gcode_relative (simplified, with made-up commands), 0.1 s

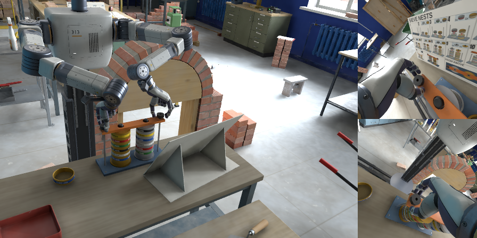R 539 -59 216, 0 0 -100, -100 4 0, 41, tips 15 18 124, 23 74 125, 6 74 125, -10 40 61, -22 40 55. L 541 200 215, 0 0 -100, -34 -94 0, 41, tips 15 -19 124, 24 -74 125, 6 -75 125, -10 -41 60, -22 -40 55. Base. Camera 1554 -395 856, -72 50 -49, 52 85 10

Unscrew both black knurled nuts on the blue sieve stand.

T1 G91 G1 X0.3 Y0.5 Z0.0 A0.0 B-0.4 C-3.5 S40.1
T1 M100 (little) 0.2 0.1 1.3
T2 G91 G1 X0.4 Y0.2 Z-0.2 A0.0 B-0.1 C-3.5 S41.2
T2 M100 (ring) 0.0 0.4 1.2
T2 M100 (little) 0.2 0.5 0.9
